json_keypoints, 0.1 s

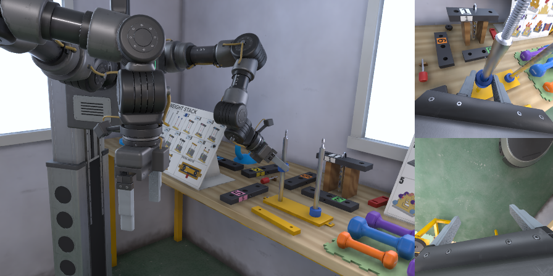R 353 -551 1015, 0 0 -100, 0 100 0, 110. L 573 129 903, 72 33 -61, 41 -91 0, 35. Base. Camera 604 -1134 1308, -22 94 -25, 97 24 3
{"right": {"points": [353.1, -551.3, 1134.8, 353.2, -616.2, 1014.8, 353.1, -486.2, 1014.9]}, "left": {"points": [487.3, 90.2, 977.0, 584.9, 104.1, 903.2, 562.0, 154.5, 903.2]}, "base": [0.0, 0.0, 0.000]}

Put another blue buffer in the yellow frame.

{"right": {"points": [353.7, -550.5, 1135.0, 353.7, -615.5, 1015.0, 353.7, -485.5, 1015.0]}, "left": {"points": [488.0, 91.2, 932.2, 584.9, 106.9, 858.6, 563.7, 153.8, 858.6]}, "base": [0.1, 0.0, 0.000]}
